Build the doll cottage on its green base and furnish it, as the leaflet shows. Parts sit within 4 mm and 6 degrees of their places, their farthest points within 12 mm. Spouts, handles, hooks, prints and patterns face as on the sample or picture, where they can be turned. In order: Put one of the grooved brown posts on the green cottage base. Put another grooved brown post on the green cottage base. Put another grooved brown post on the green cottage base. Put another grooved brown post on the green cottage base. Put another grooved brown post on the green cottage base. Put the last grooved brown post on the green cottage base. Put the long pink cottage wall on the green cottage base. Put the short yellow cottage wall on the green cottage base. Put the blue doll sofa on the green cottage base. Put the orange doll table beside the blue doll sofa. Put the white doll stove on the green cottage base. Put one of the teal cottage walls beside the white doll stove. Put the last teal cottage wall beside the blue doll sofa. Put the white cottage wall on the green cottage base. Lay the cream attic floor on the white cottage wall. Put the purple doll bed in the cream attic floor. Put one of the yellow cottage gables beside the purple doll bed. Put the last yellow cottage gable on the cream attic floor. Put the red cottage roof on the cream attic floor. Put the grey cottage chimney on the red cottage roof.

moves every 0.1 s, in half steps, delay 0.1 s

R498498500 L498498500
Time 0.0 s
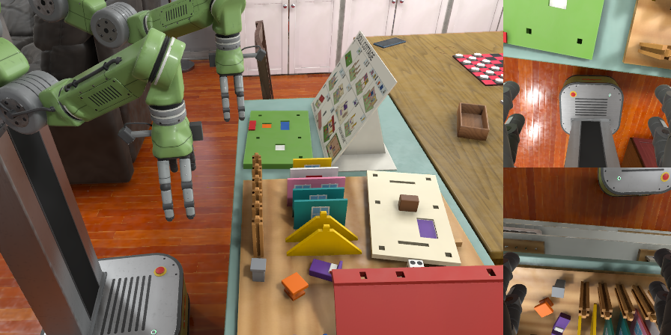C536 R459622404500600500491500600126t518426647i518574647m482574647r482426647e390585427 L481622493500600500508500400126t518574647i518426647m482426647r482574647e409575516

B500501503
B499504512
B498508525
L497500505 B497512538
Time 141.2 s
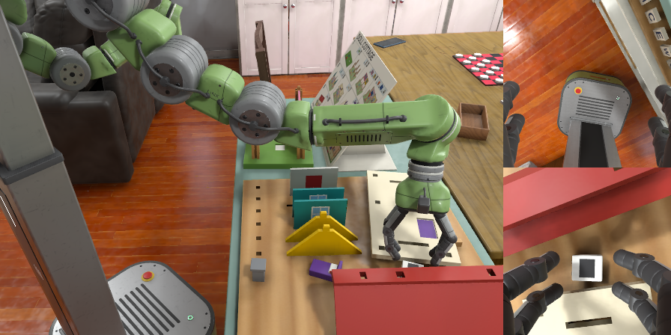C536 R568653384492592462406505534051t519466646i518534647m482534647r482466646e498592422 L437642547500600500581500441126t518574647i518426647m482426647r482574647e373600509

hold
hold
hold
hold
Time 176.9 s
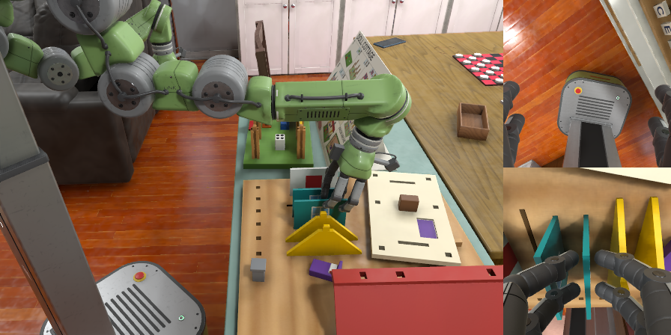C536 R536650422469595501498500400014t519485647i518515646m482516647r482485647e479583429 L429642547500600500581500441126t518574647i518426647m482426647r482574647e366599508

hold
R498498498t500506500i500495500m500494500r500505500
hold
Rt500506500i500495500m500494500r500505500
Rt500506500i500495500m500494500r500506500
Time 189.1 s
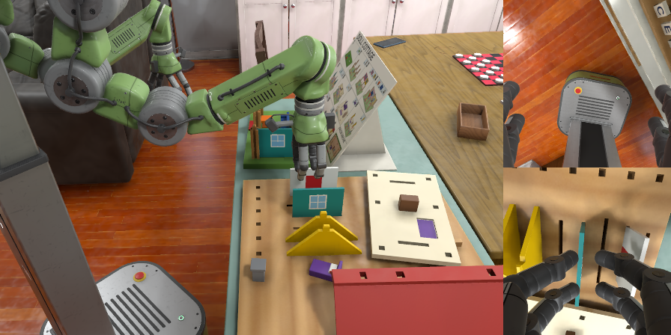C536 R523640434500600500496500600015t519484647i518516647m482516647r482484647e450601433 L429642547500600500581500441126t518574647i518426647m482426647r482574647e366600509

R499530492500512500500
R497516496500506500500
R498506498
hold
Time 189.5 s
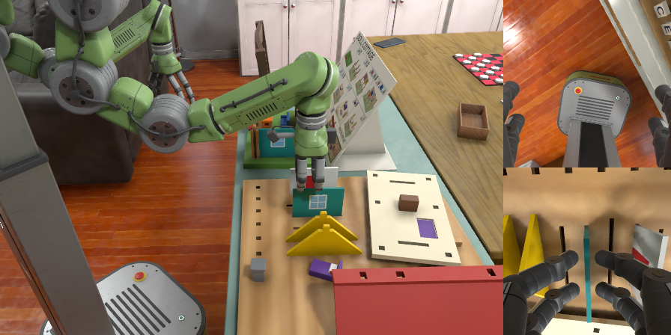C536 R523644433499600500503500600015t519484647i518516647m482516647r482484647e450603433 L429642547500600500581500441126t518574647i518426647m482426647r482574647e366600509

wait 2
R496504501
R494512501500498498500
R496520501
R496524501
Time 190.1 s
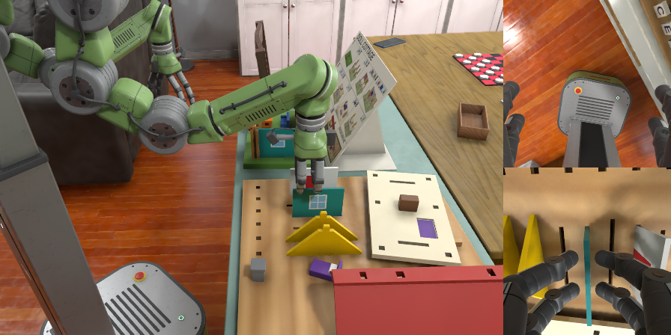C536 R523647433500600500502500600015t519484647i518516647m482516647r482484647e449605433 L429642547500600500581500441126t518574647i518426647m482426647r482574647e366600509

R498520500
R498512500
R498504500
hold
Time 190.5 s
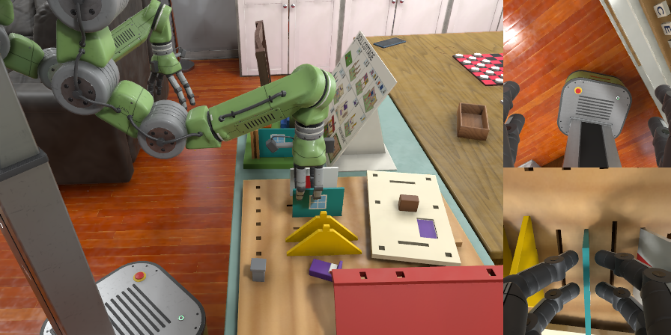C536 R523651433500600500502500600015t519484647i518516647m482516647r482484647e448607433 L429642547500600500581500441126t518574647i518426647m482426647r482574647e366600509

hold
Rt500504500i500497500m500497500r500503500
Rt500506500i500495500m500494500r500505500
Ri500495500r500505500
Rt500506500i500495500m500494500r500506500
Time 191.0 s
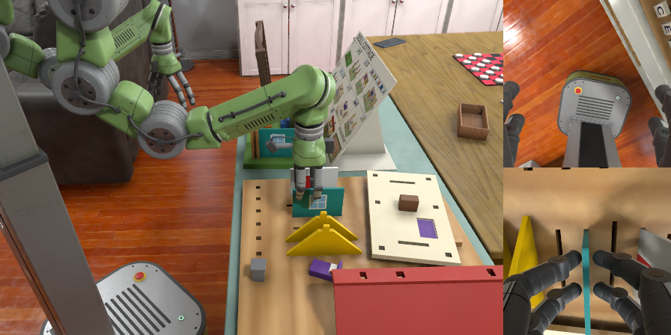C536 R523651433500600500502500600006t519490647i518512647m482512647r482488647e448607433 L429642547500600500581500441126t518574647i518426647m482426647r482574647e366600509

R498498498t500506500i500495500m500494500r500506500
Rt500501500i500494500m500494500r500506500
Rt500504498i500495498m500494498r500505498
Rt500511494i500486493m500485492r500513493
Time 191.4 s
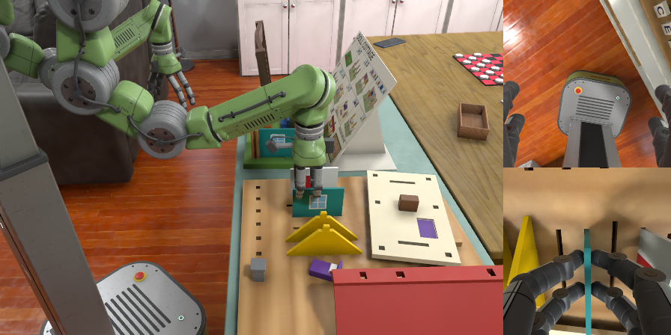C536 R523650433500600500502500600003t519491648i518510648m482509648r482491648e448607433 L429642547500600500581500441126t518574647i518426647m482426647r482574647e366600509

Rt500518491i500478488m500478487r500522487
Rt500519490i500476486m500475486r500525486
hold
Rr500523487
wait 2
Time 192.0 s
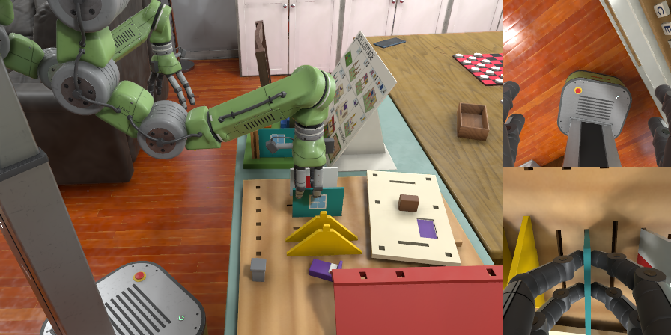C536 R523651433500600500502500600000t519493647i518509646m482508647r482492646e448607433 L429642547500600500581500441126t518574647i518426647m482426647r482574647e366600509

R498492500
R498484500
R498464500
R500444502
R506426509
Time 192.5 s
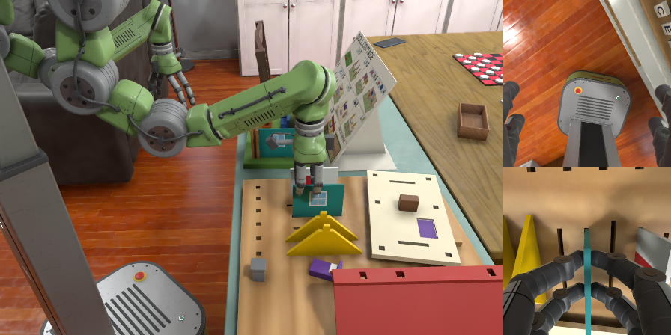C536 R523645433501600500502500600000t519493647i518509646m482508647r482492646e449603433 L429642547500600500581500441126t518574647i518426647m482426647r482574647e366600509

R514416520
R532412545
R547412569
R559410591500502500500
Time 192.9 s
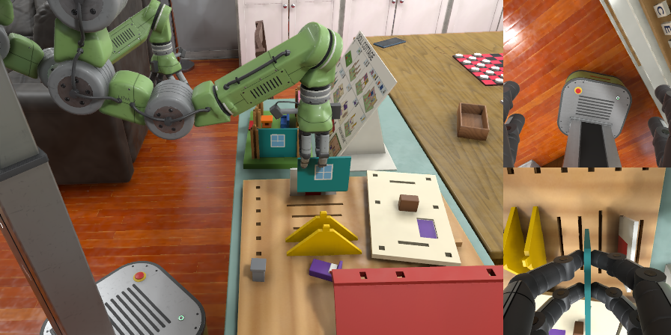C536 R528627440500600500502500600000t519493647i518509646m482508647r482492646e458590436 L429642547500600500581500441126t518574647i518426647m482426647r482574647e366600509

R564410608
R559410615502502500500
R552408617
R539412615502502498500
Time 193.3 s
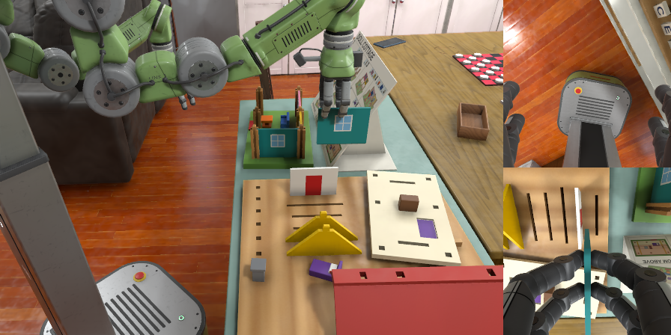C536 R542608464499600499503501600000t519493647i518509646m482508647r482492646e475570447 L429642547500600500581500441126t518574647i518426647m482426647r482574647e366600509

R529418615
R521438614
R510458612502502500500
R500478612e524470563 Le502502502
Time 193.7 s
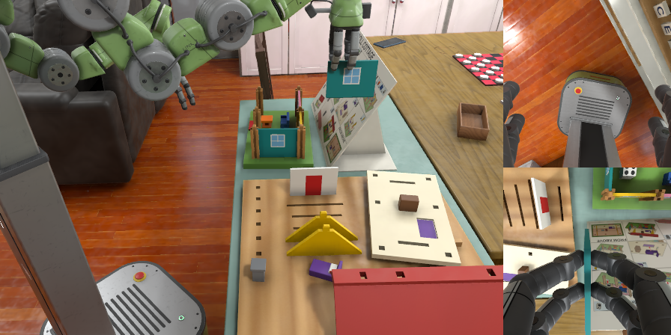C536 R549593489499600499504501600000t519493647i518509646m482508647r482492646e484556461 L429642547500600500581500441126t518574647i518426647m482426647r482574647e365600508

R492492611502502498500e513484561
R479498611e505492562
R469500609502502498500e499496561
R458502607e493498560 Le500492500
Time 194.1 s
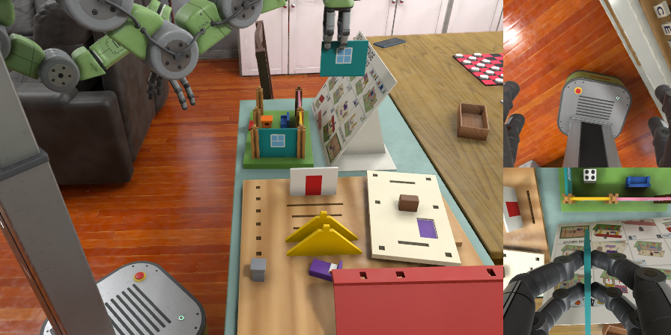C536 R546591513500600499506501600000t519493647i518509646m482508647r482492646e485552474 L429642547500600500581500441126t518574647i518426647m482426647r482574647e366601508

R450508605e484500560
R440520604502502500500e478512559
R429538602e471526554
R419556602
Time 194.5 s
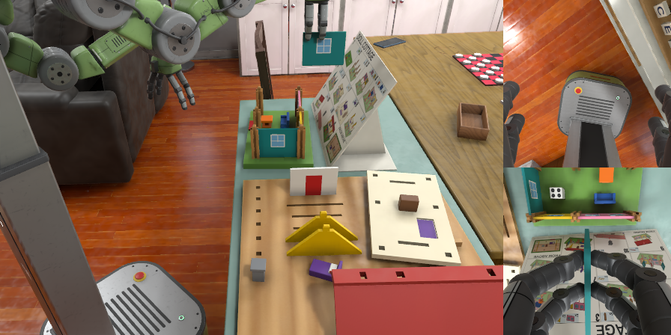C536 R535594536499600499507501600000t519493647i518509646m482508647r482492646e480554487 L429642547500600500581500441126t518574647i518426647m482426647r482574647e365600508

R412570597502502500500
R414580585
R421582571
R442570549
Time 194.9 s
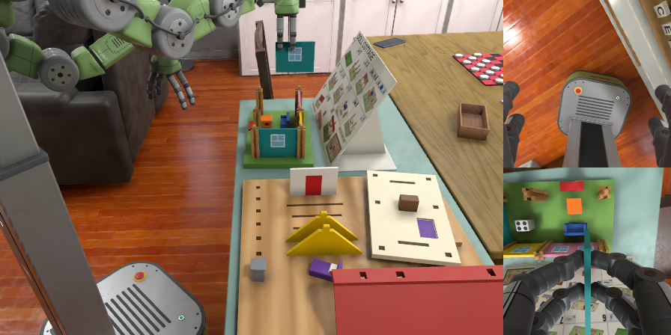C536 R516609557500600499508501600000t519493647i518509646m482508647r482492646e472564497 L429642547500600500581500441126t518574647i518426647m482426647r482574647e365600508

R464554527
R483532509
R494516499
hold
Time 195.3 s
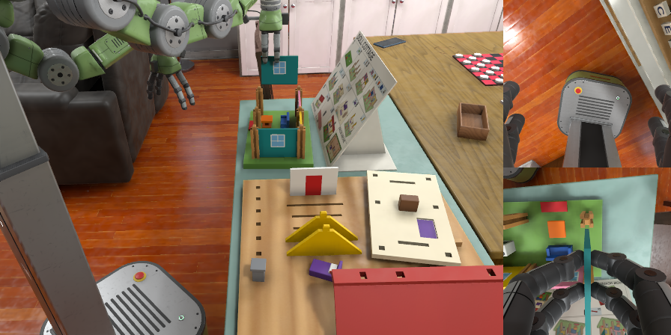C536 R510619563500600499508501600000t519493647i518509646m482508647r482492646e469569499 L429642547500600500581500441126t518574647i518426647m482426647r482574647e365600508

hold
hold
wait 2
R499498496
R499498494
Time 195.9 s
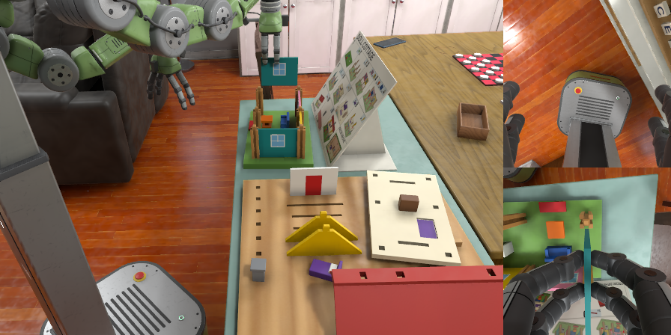C536 R510620563500600500508500600000t519493647i518509646m482508647r482492646e469569498 L429642547500600500581500441126t518574647i518426647m482426647r482574647e365600508

hold
hold
hold
R496502499502498500500
R495506497
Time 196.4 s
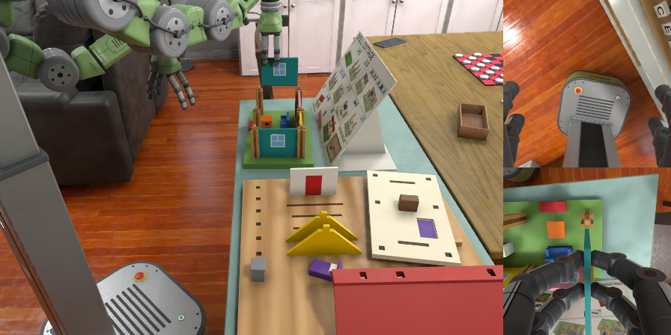C536 R510620562500600500507500600000t519493647i518509646m482508647r482492646e469570498 L429642547500600500581500441126t518574647i518426647m482426647r482574647e365600508

R495508497502498500500
R498506498
R498508498
R499510496
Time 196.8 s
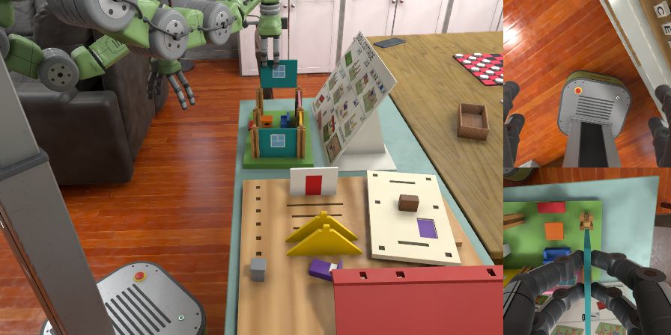C536 R509622563500600501507499600000t519493647i518509646m482508647r482492646e468572497 L429642547500600500581500441126t518574647i518426647m482426647r482574647e365600508

R499510496
R499508496
R498506498
R498508498
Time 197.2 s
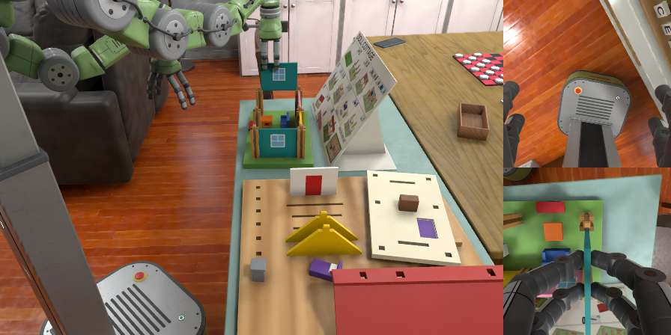C536 R509625562500600501507499600000t519493647i518509646m482508647r482492646e468573497 L429642547500600500581500441126t518574647i518426647m482426647r482574647e365600508

hold
hold
hold
R499510496500500498500
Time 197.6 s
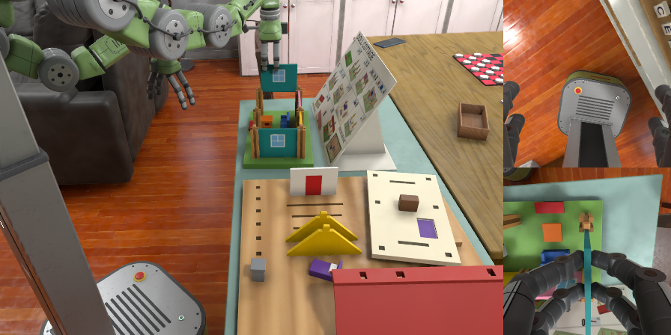C536 R509625563500600501507499600000t519493647i518509646m482508647r482492646e468573497 L429642547500600500581500441126t518574647i518426647m482426647r482574647e365600508

R499524496
R497536496t499517491m500475486
R498544498
R497550496
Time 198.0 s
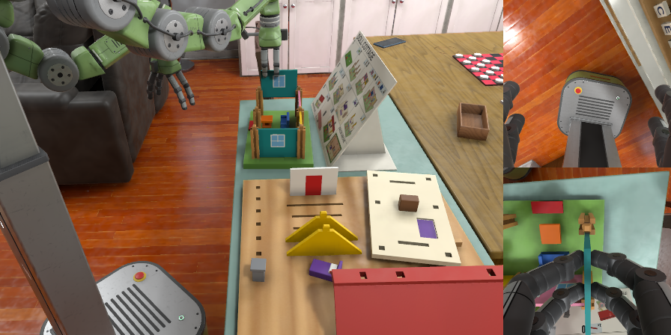C536 R509633562500600500507500600000t518493647i518509646m482508647r482492646e468576497 L429642547500600500581500441126t518574647i518426647m482426647r482574647e365600508

R497550496
R497546496
R500540498
R500530498
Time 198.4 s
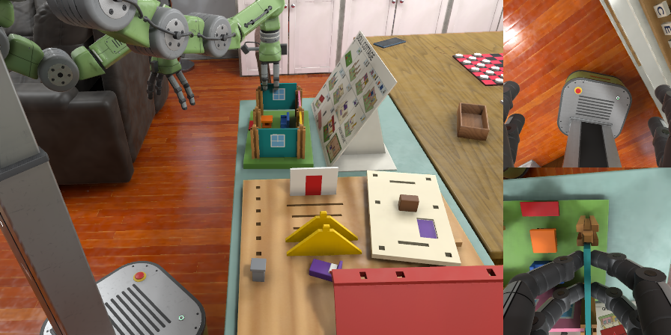C536 R509644562500600500506500600000t518493647i518509646m482508647r482492646e468578497 L429642547500600500581500441126t518574647i518426647m482426647r482574647e365600508

R499520496
R497514496
R500510498
hold
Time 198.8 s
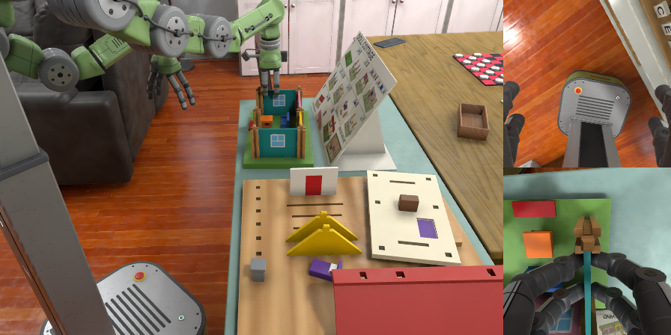C536 R509647563500600501506499600000t518493646i518509646m482508647r482492646e468579497 L429642547500600500581500441126t518574647i518426647m482426647r482574647e365600508

R497504494
hold
hold
R499502496t500513494i500481491m500481490r500518491
Rt500504498i500493497m500493497r500506497
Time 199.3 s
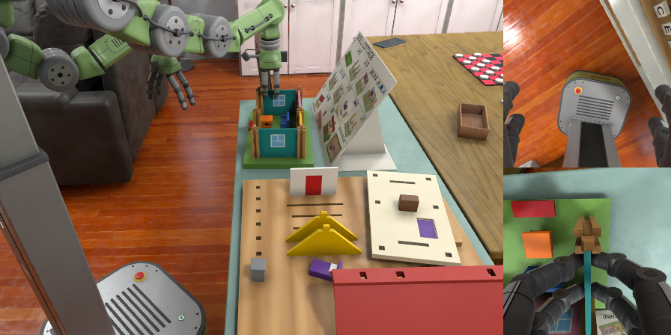C536 R509647562500600501506499600001t518492647i518509646m482509647r482492646e468579497 L429642547500600500581500441126t518574647i518426647m482426647r482574647e366600508

Rt500499500i500501500m500501500r500499500
Rt500499500i500501500m500501500r500499500
Rt500499500i500502500m500502500r500499500
Rt500498500i500502500m500502500r500498500
R498496498t500494500i500505500m500505500r500494500
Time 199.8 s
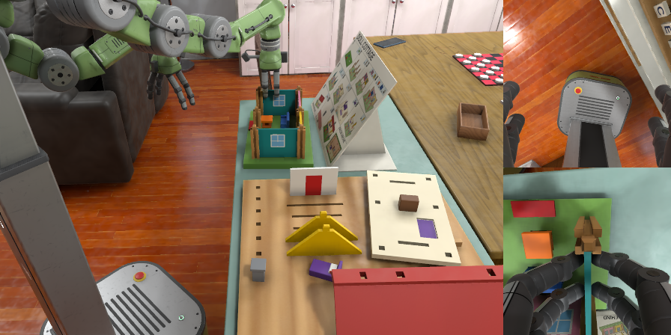C536 R509648562500600501507499600005t518490647i518512647m482511647r482490647e468579497 L429642547500600500581500441126t518574647i518426647m482426647r482574647e365600508

Rt500494500i500505500m500505500
Ri500503500
R499498496
hold
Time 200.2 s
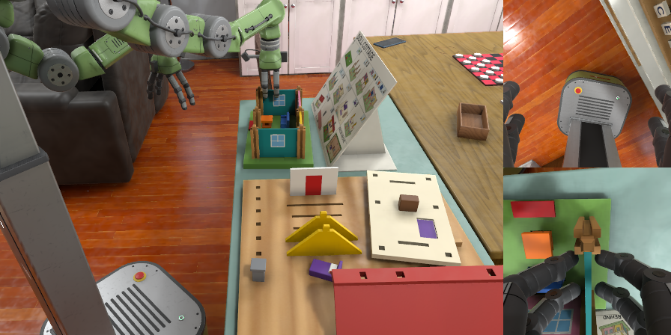C536 R509648562500600501507499600015t518484647i518516647m482516647r482484647e468579497 L429642547500600500581500441126t518574647i518426647m482426647r482574647e365600508

hold
hold
R497490496
R497480496m500499500
R497462496
